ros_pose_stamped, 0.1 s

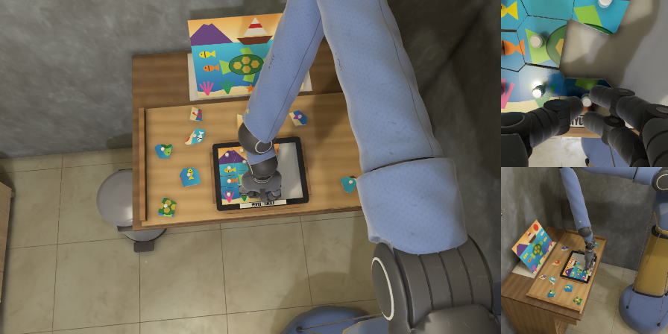R 239 -602 45, 0 1 -100, -100 8 0, 2, tips 0 -13 177, 15 15 179, -15 9 177. Base. Camera 322 -210 1348, -5 -35 -94, -99 14 0
pose: {position: {x: 0.2390, y: -0.6015, z: 0.0451}, orientation: {x: -0.679, y: 0.734, z: 0.001, w: 0.003}}
gripper: {position: 0.0021}
thumb: {thumb_x: 0.0000, thumb_y: -0.0129, thumb_z: 0.1770}
index: {index_x: 0.0152, index_y: 0.0145, index_z: 0.1789}
middle: {middle_x: -0.0152, middle_y: 0.0088, middle_z: 0.1772}
base: {forward: 0.0000, left: 0.0000, turn_left: 0.000}

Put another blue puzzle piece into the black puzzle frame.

pose: {position: {x: 0.2390, y: -0.6014, z: 0.0452}, orientation: {x: -0.679, y: 0.734, z: 0.001, w: 0.004}}
gripper: {position: 0.0080}
thumb: {thumb_x: 0.0000, thumb_y: -0.0164, thumb_z: 0.1770}
index: {index_x: 0.0152, index_y: 0.0181, index_z: 0.1789}
middle: {middle_x: -0.0152, middle_y: 0.0129, middle_z: 0.1772}
base: {forward: 0.0000, left: 0.0001, turn_left: 0.000}
